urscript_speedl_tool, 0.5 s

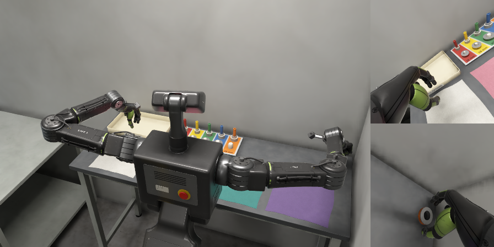R 658 1126 1278, 17 98 -13, 59 0 81, 67, tips 15 6 125, 23 88 125, 6 88 125, -10 40 66, -21 39 60. L -299 1011 1471, 0 100 0, -37 0 -93, 29, tips 15 -25 125, 24 -68 125, 6 -69 126, -10 -40 66, -21 -39 60. Base. Camera 1172, -3 57 82, 100 5 0

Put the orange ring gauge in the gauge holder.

speedl(in_tool([0.000, 0.000, 0.003, 0.00, 0.00, 0.00]), a=5) # right
rq_move(77) # right
set_thumb([0.000, 0.000, 0.000]) # right
set_index([0.000, 0.000, 0.000]) # right
set_middle([0.000, 0.000, 0.000]) # right
set_ring([0.000, 0.000, 0.000]) # right
set_little([0.000, 0.000, 0.000]) # right
speedl(in_tool([0.000, 0.000, 0.000, 0.00, 0.00, 0.00]), a=5) # left
rq_move(178) # left
set_thumb([0.000, 0.000, 0.000]) # left
set_index([0.000, 0.000, 0.000]) # left
set_middle([0.000, 0.000, 0.000]) # left
set_ring([0.000, 0.000, 0.000]) # left
set_little([0.000, 0.000, 0.000]) # left
set_base([0.000, 0.000, 0.000])
